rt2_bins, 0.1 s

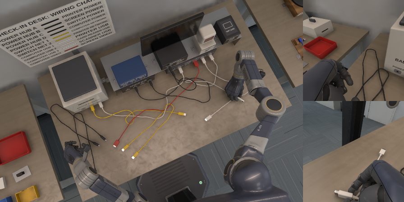R 337 -492 776, -45 -22 -87, -44 90 -1, 4, tips 16 30 125, 16 55 126, 6 43 74, -10 41 66, -21 39 60. L 457 331 873, 38 -29 -88, -61 -79 0, 13, tips 17 -27 107, 17 -67 108, 7 -43 74, -10 -40 66, -22 -39 59. Base. Camera 302 36 1996, 17 -8 -98, -42 -91 0

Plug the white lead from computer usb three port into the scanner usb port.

0 128 128 128 128 128 128 255 128 128 128 128 126 128 128 128 128 128 128 128 128 128 128 128 128 128 128 128 128 219 128 128 128 128 128 128 128 128 128 128 128 128 128 128 128 128 128 128
